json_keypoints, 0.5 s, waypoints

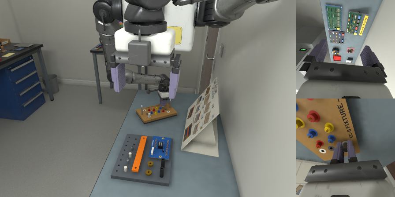R -247 -14 49, 0 0 -100, -89 -46 0, 13. L 609 90 607, 0 0 -100, 0 100 0, 94. Base. Camera 948 179 779, -84 -21 -50, -24 97 0
{"right": {"points": [-246.6, -14.5, 169.4, -231.8, -6.6, 49.4, -261.6, -22.0, 49.4]}, "left": {"points": [608.8, 89.5, 726.5, 608.8, 146.5, 606.5, 609.0, 32.5, 606.5]}, "base": [0.0, 0.0, 0.000]}

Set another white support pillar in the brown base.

{"right": {"points": [-246.5, -14.4, 166.6, -225.2, -3.1, 46.6, -268.3, -25.3, 46.6]}, "left": {"points": [608.8, 89.4, 726.4, 608.7, 146.5, 606.4, 608.8, 32.5, 606.4]}}
